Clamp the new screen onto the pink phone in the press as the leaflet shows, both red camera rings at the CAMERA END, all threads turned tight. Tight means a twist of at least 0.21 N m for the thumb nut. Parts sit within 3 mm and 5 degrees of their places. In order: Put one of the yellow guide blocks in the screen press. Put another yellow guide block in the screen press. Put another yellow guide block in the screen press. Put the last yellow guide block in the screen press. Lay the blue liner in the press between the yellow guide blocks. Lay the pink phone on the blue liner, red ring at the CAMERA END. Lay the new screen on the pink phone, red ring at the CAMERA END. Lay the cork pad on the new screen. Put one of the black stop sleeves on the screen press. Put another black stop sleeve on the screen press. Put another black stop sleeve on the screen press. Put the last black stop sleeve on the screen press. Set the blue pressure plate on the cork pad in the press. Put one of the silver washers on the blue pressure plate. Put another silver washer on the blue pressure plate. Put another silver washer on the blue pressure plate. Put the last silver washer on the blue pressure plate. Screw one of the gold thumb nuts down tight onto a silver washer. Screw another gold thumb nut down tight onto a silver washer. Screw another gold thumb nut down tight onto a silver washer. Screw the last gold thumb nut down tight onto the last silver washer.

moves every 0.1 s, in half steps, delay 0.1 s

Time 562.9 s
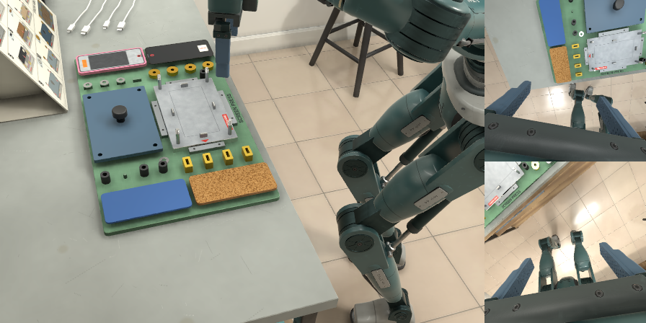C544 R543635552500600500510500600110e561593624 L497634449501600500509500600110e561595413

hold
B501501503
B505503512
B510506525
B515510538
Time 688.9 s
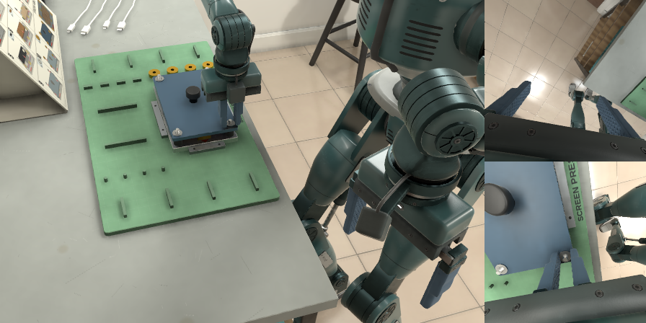C544 R498697481499600500596500529018e476624550 L545634347501600500441500581110e617594361

hold
hold
R500500500500500500519
hold
hold
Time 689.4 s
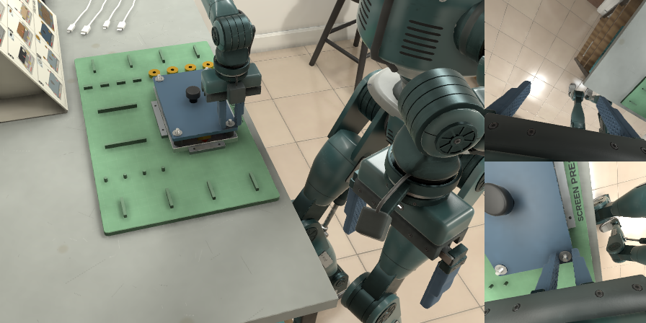C544 R498697481499600500596501529032e476624550 L545634347501600500441500581110e617594361

hold
hold
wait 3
R500490500e498486499
R500474500e499480504
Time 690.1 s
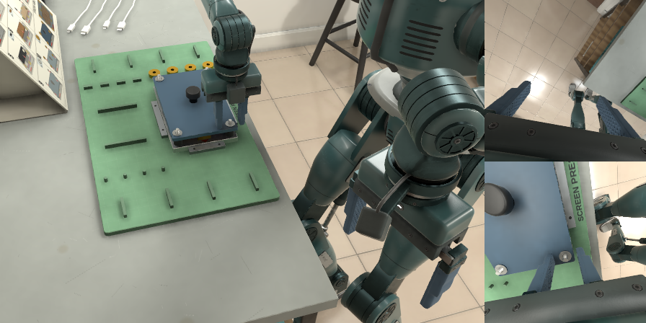C544 R498697481499600500596501529037e476624550 L545634347501600500441500581110e617594361

R497460518500492500500
R488458553500478500500
R481470586501466498500
R477486599501462498500
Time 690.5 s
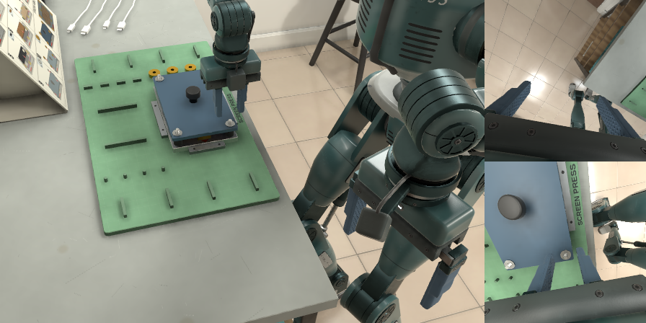C544 R497690488499600500592501539037e481620563 L545634347501600500441500581110e617594362

R475496603500462500500
R475500605500462500500
R474500607500460500500
R475502605500460500500
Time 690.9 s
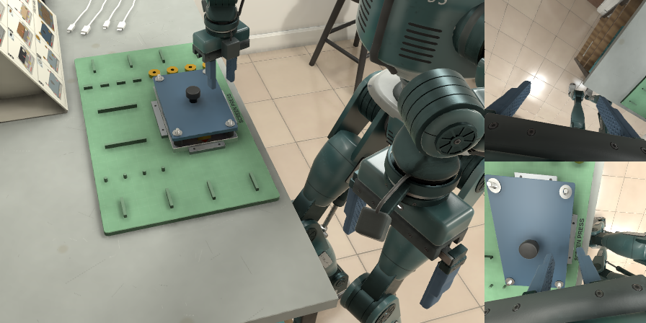C544 R492689507500600500580501560037e495622582 L545634347501600500441500581110e617595362

R475502605502460501500
R473502605501462502500
R477512599502462501500e594508543
R479530590502460501500e575506529
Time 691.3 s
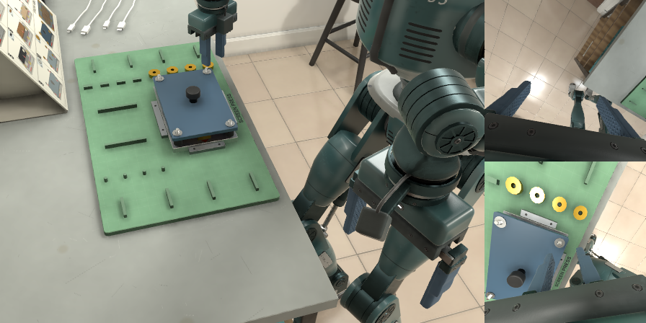C544 R487689530499600500560501580037e518623598 L545634347501600500441500581110e617595362

R485546564500464500500e544504513
R493556531500472500500e511498503
R498544508502482501500e494498500
R500522500
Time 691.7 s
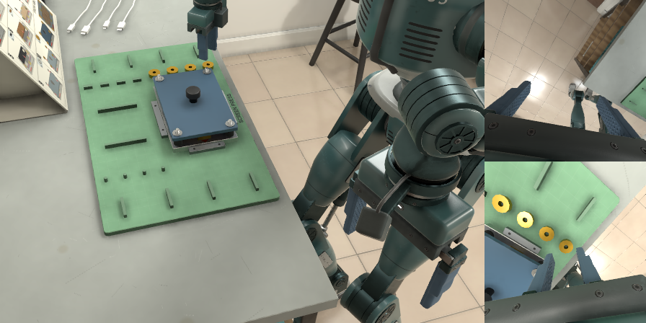C544 R484699544500600500537500593037e527624602 L545634347501600500441500581110e617594362

hold
R501500498499500502500
hold
hold
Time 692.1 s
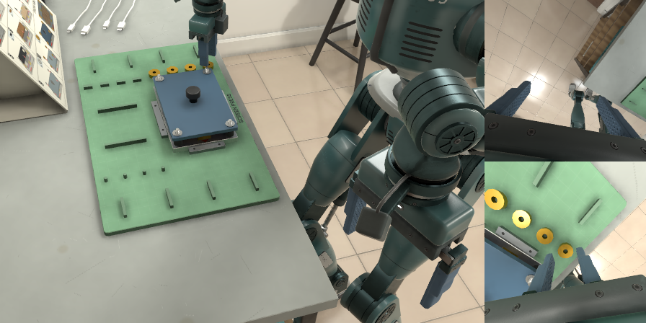C544 R484700544499600501535500594037e527624602 L545634347501600500441500581110e617594362

R500508500
R500516500501500498500
R499522502
R499520502
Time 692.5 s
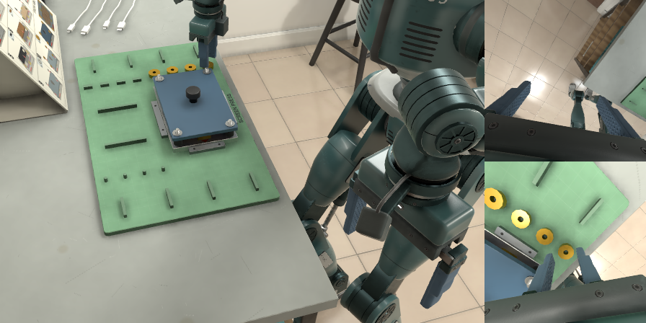C544 R484702544499600501535500594037e526624601 L545634347501600500441500581110e617594362

R500512500
hold
hold
R500500500
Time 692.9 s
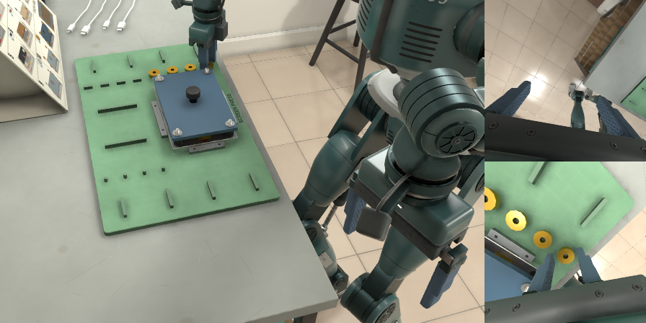C544 R484705544500600501535499594037e525624601 L545634347501600500441500581110e617594362

R500500500500500500463
hold
hold
hold
hold
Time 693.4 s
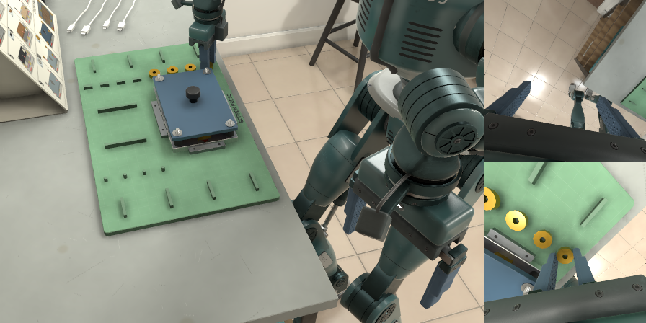C544 R484705544500600501535499594027e525624601 L545634347501600500441500581110e617594362

hold
R500480500
R500458500
R500434500
R499422498500494500500e521510506
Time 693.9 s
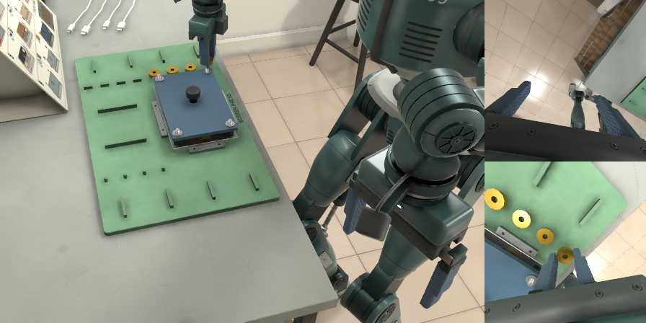C544 R484699544500600501535499594027e527624601 L545634347501600500441500581110e617594362

R498428491500466500500
R499442483500436500500
R501462467500420500500
R501478454500418500500
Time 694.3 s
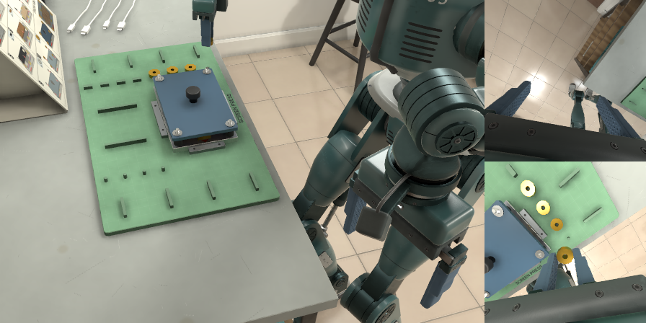C544 R484685541499600501505499600027e529624602 L545634347501600500441500581110e617594362

R501490446500418500500e447500480
R501498446500424500500
R501500454500436500500
R501500467500452500500
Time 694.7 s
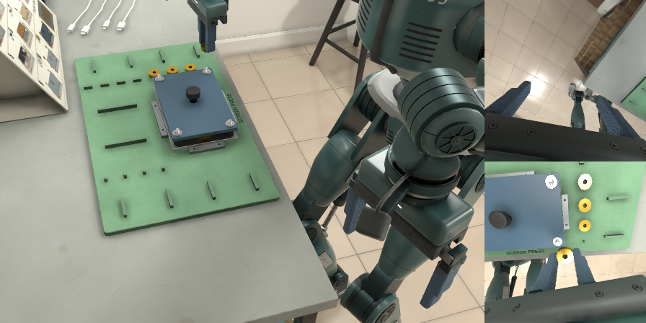C544 R484683530499600500450499587027e518624598 L545634347501600500441500581110e617594362

R501500484500474500500
R500500494
hold
hold
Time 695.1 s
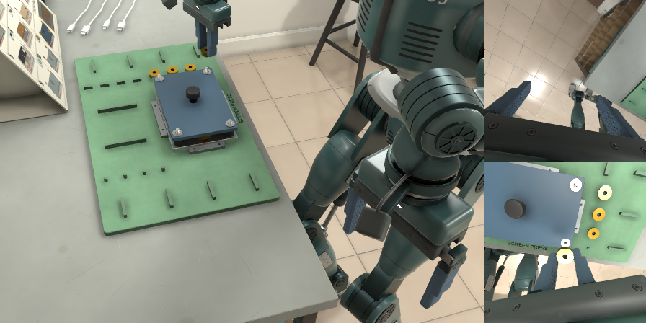C544 R484683527499600501437499577027e513623596 L545634347501600500441500581110e617594362

R499518502
R499536502500502500500
R499540502
R500532500
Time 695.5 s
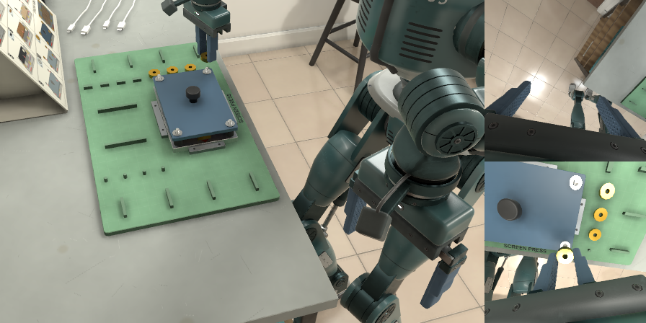C544 R484689527499600501437499578027e513623595 L545634347501600500441500581110e617594362

R502522501
R500514500
R500512500
R500510500
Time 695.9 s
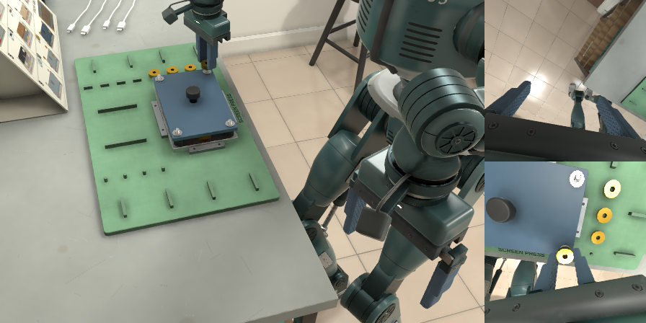C544 R484692527499600501437499578027e512622595 L545634347501600500441500581110e617594362

R500506500
hold
hold
R500502500500546500500
R500502500500594500500
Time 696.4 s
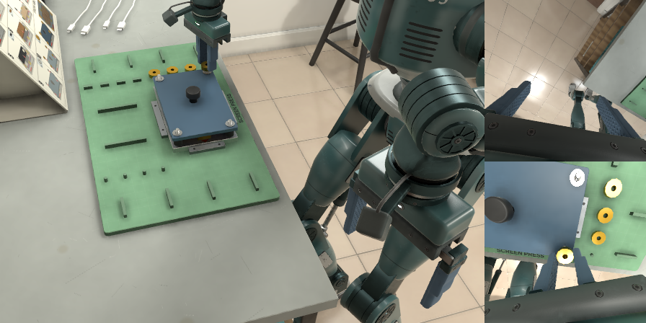C544 R484693527499600501439499579027e512622595 L545634347501600500441500581110e617594362

R500502500500616500500e504506499
R500502500500616500500
R500502500500618500500
R500502500500618500500
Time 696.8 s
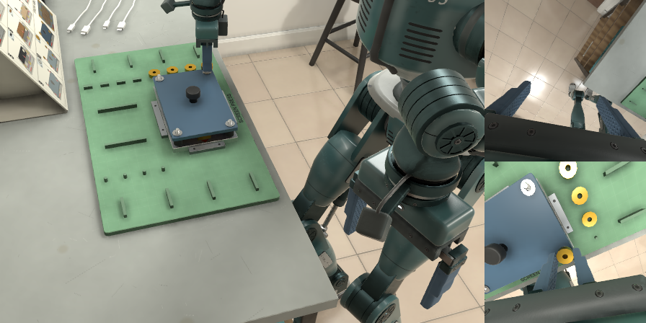C544 R484693527499600501506499600027e512623595 L545634347501600500441500581110e617595362

R500502500500618500500
R500502500500616500500
R499502502500614500500e502506501 Le500498500
R499502502500616500500
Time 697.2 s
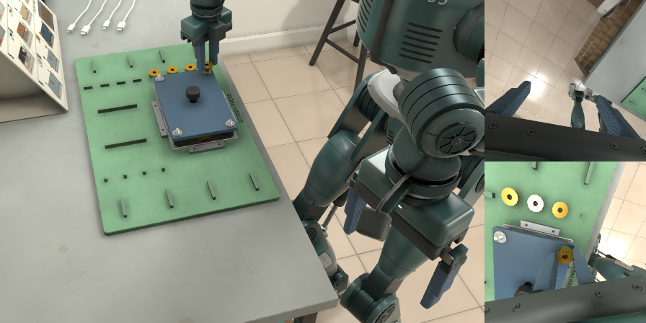C544 R484693527499600501585500553027e512623595 L545634347501600500441500581110e617594362

R499502502500616500500
R499502502500616500500
R499502502500616500500
R501502502500616500500e502506499
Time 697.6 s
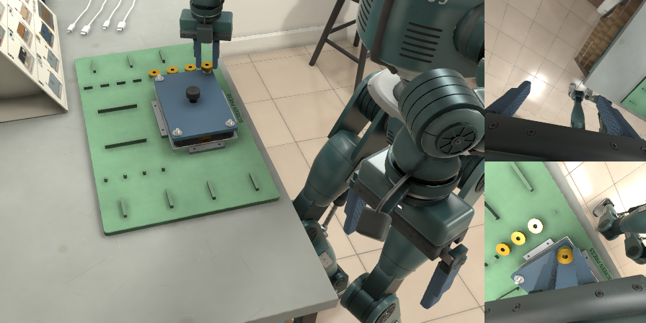C544 R484693527499600500599501483027e512623595 L545634347501600500441500581110e617594362

R501502502500616500500
R501502502500618500500
R502502501501618498500
R502502501501616498500
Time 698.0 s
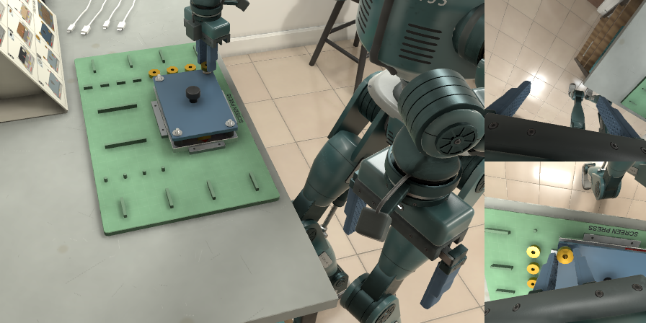C544 R484693527498600500553501415027e513623595 L545634347501600500441500581110e617595362

R502502501501616498500e500506500 Le501500498
R502502501500616500500
R502502501500616500500
R502502501500616500500
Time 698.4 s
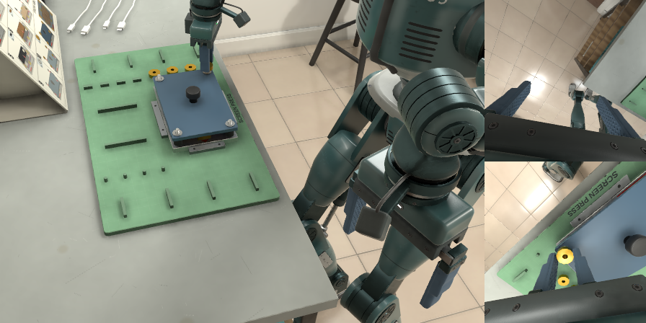C544 R484693527498600501462500407027e512624595 L545634347501600500441500581110e617595361

R502502501498616499500
R502502501498616499500e502504499
R502502501500616500500
R502502501500610500500
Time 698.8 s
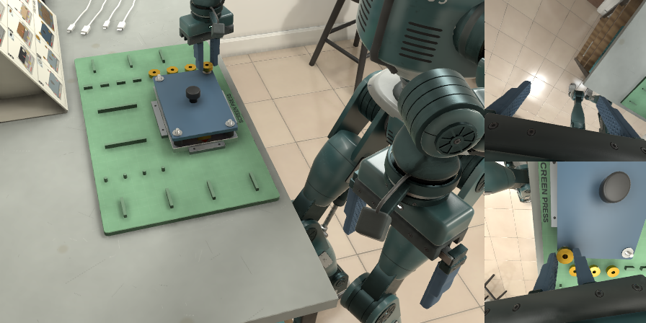C544 R484693527499600501406499466027e512624595 L545634347501600500441500581110e617595361

R500502500500570500500
hold
R500502500500504500500
hold
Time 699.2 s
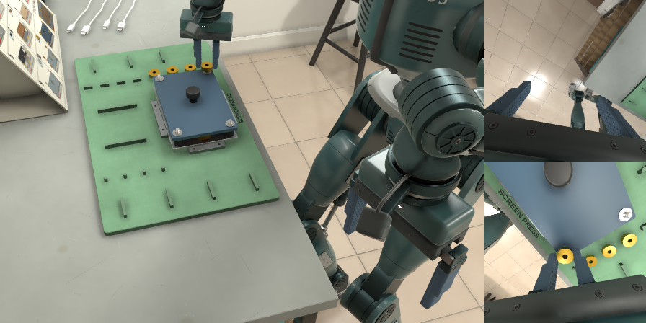C544 R484693527499600501400499507027e512624595 L545634347501600500441500581110e617595361

hold
R500502500500500500510
R500502500500500500508
hold
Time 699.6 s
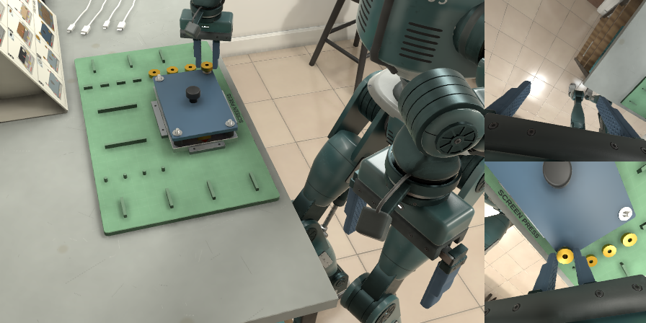C544 R484694527499600501400499508035e512624595 L545634347501600500441500581110e617595361

hold
R501500498500490500500
R501504498500450500500e501506498
R500506500500406500500
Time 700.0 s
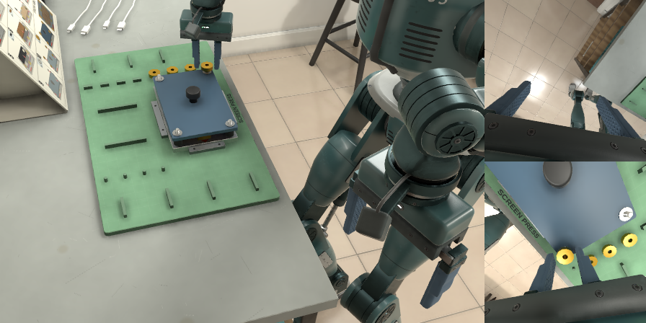C544 R484694527499600501400499505035e512624595 L545634347501600500441500581110e617595361

R499506502500382500500
R500508500500378500500
R500508500500378500500
R500508500500378500500
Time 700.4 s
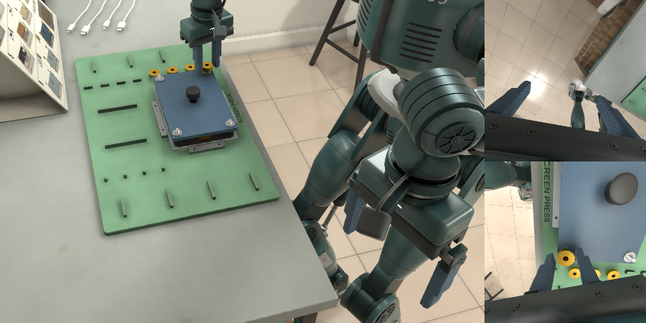C544 R484695527499600501431500427035e512623595 L545634347501600500441500581110e617595361

R500504500500376500500e501502498
R500502500500378500500
R500500500500378500500
R500500500500378500500
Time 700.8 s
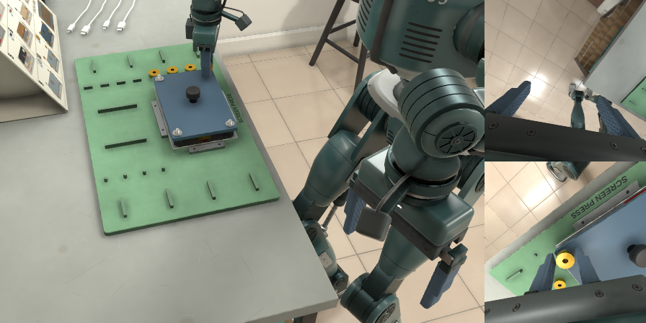C544 R484696527499600501513501401035e512623595 L545634347501600500441500581110e617595361

R500500500500378500500e501500498
R500500500500378500500
R500500500500378500500
R500500500500378500500
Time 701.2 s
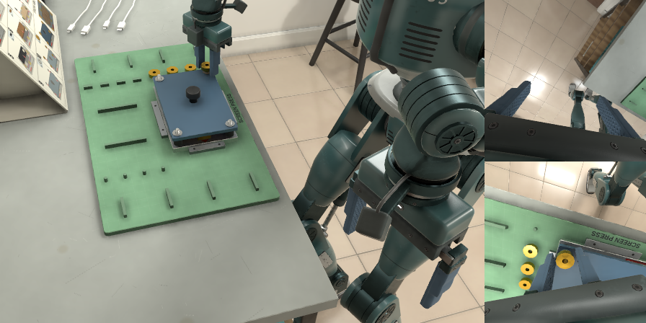C544 R484696527499600501585501448035e511623595 L545634347501600500441500581110e617595361

R500500500500378500500e501502498
R500500500500378500500
R500500500500376500500
R500500500500378500500
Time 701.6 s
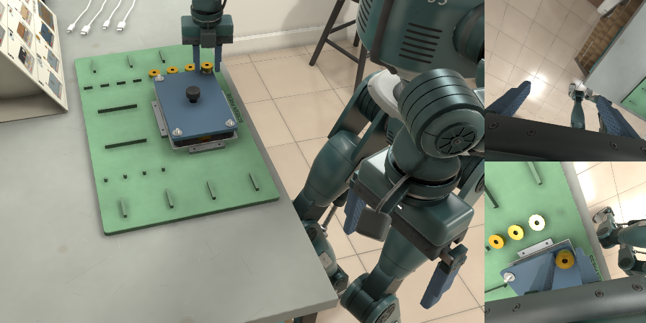C544 R484696527499600501597501522035e511623595 L545634347501600500441500581110e617595362

R500500500500378500500e500504500 Le500498500
R500500500500378500500
R498500499500378500500
R500500500502376499500
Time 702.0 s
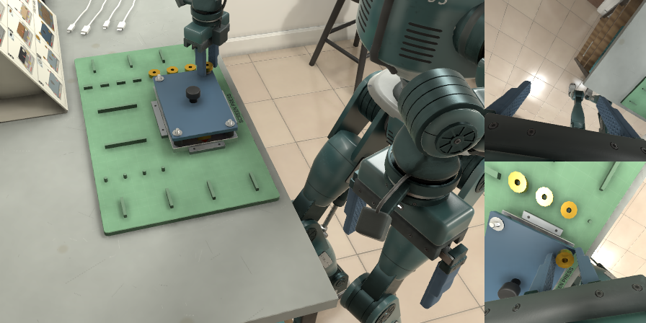C544 R484696527499600500545500589035e512623595 L545634347501600500441500581110e617595362

R500500500500378500500
R500500500500378500500
R500500500500378500500e502502501
R500500500500386500500
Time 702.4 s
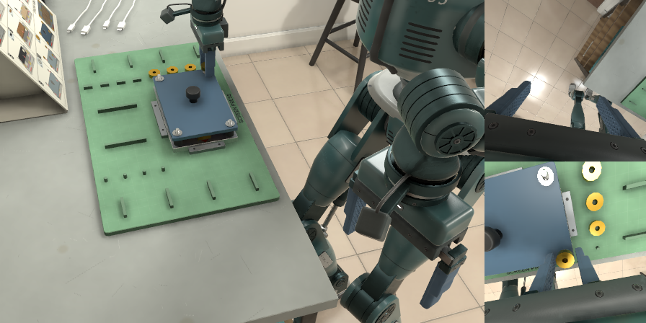C544 R484696527499600500449499586035e511622595 L545634347501600500441500581110e617595362

R500500500500428500500
R500500500500472500500
hold
hold
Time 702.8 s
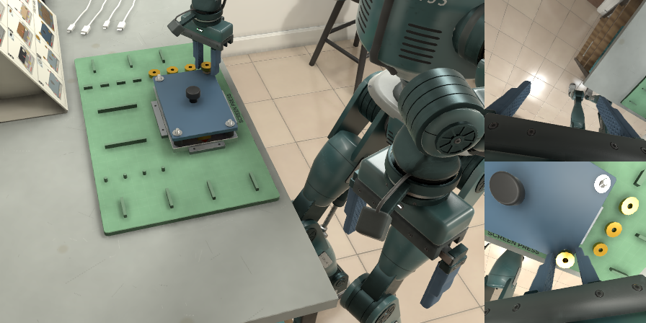C544 R484696527499600500417499556035e511622595 L545634347501600500441500581110e617595362

R500500500500500500466
hold
hold
hold
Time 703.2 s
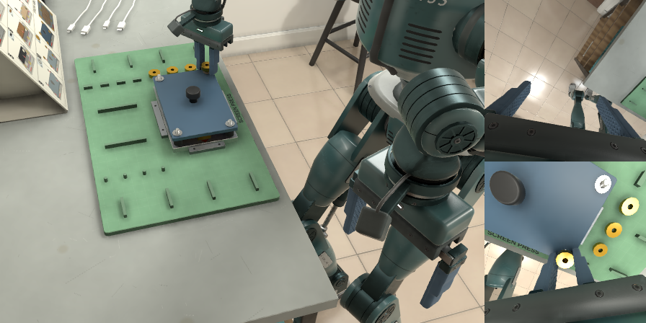C544 R484696527499600500417499556026e511622595 L545634347501600500441500581110e617595362

R500500500500508500500
R500500500500550500500
R500500500500594500500
R500500500500616500500
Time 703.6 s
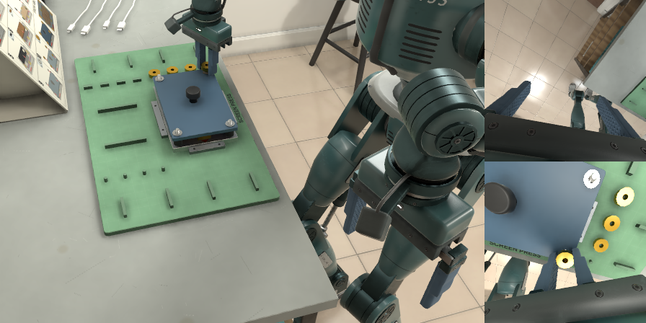C544 R484696527499600500433499574025e511622595 L545634347501600500441500581110e617595362

R500500500500620500500e502506501 Le501500498
R500500500500622500500
R500500500500624500500
R500500500500622500500
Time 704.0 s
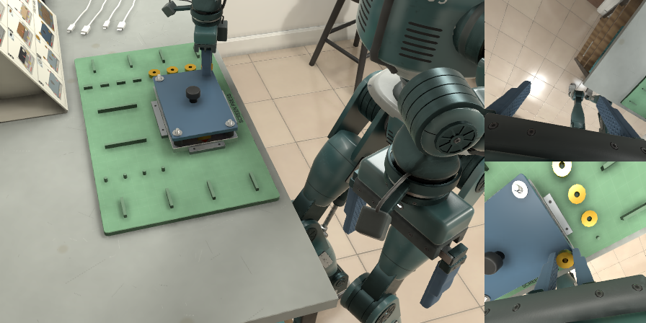C544 R484696527499600500514500599025e511623595 L545634347501600500441500581110e617595361

R500500500500622500500
R500500500500622500500e502504499
R500500500500622500500
R500500500500622500500
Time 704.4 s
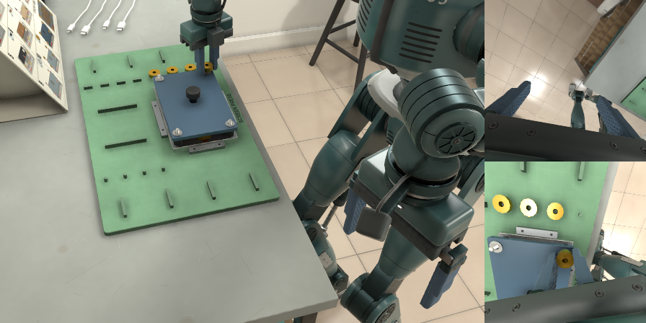C544 R484696527499600501590501543025e511623595 L545634347501600500441500581110e617595361

R500500500500624500500
R500500500500624500500e504504499
R500500500500622500500
R500500500500622500500
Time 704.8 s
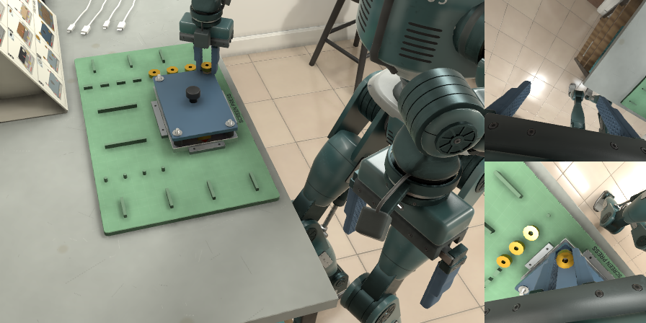C544 R484696527499600501594501467025e511623595 L545634347501600500441500581110e617595361

R502500501500622500500
R502500501500622500500
R502500501500622500500e504506499
R500500500500622500500
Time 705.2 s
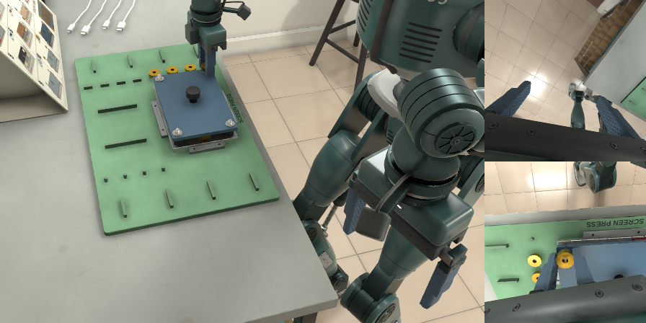C544 R484696527499600501524501403025e511623595 L545634347501600500441500581110e617595361

R500500500500622500500
R502500501500622500500
R502500501500624500500
R502500501500622500500e504506499
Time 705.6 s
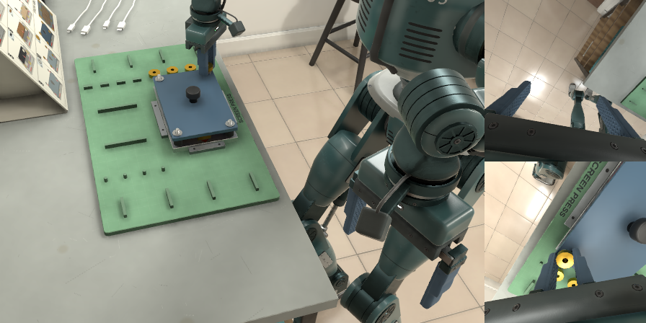C544 R484696527499600500440500420025e511623595 L545634347501600500441500581110e617595361

R500500500500622500500
R500500500500622500500
R500500500500614500500
R500500500500574500500
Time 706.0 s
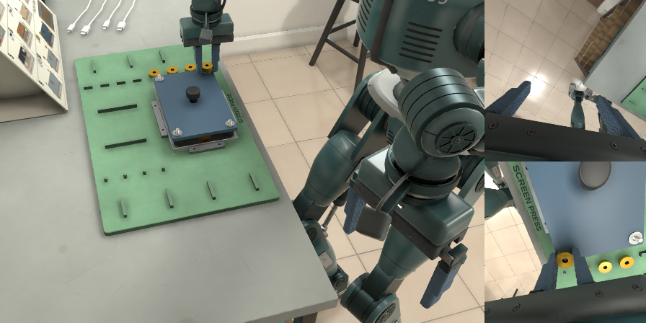C544 R484697527499600500400499494025e512624595 L545634347501600500441500581110e617595361

hold
hold
R500500500500500500500
R500500500500500500510
R500500500500500500509
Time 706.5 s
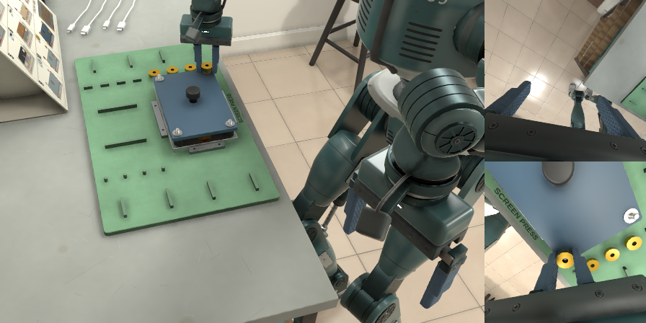C544 R484697527499600500400499506025e512624595 L545634347501600500441500581110e617595361

hold
hold
R500500500500492500500
R500500500500454500500
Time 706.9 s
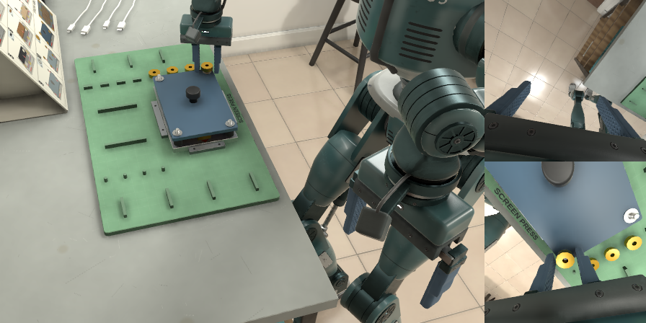C544 R484697527499600500400499506034e512624595 L545634347501600500441500581110e617595361

R500500500500410500500e502502501
R500498500500388500500
R500498500500384500500
R502500501500382500500
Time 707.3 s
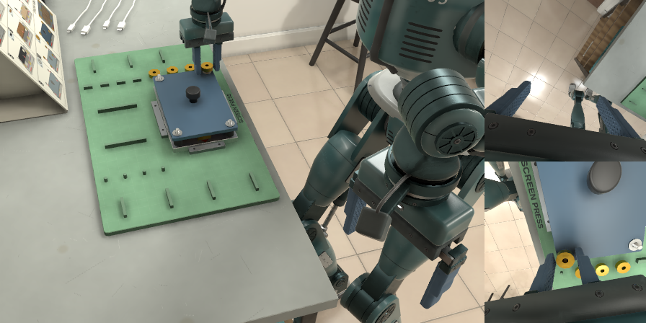C544 R484696527499600500411499455034e512624595 L545634347501600500441500581110e617595361

R500500500500382500500e502504499
R500500500500384500500
R498498499499384502500
R500500500500384500500
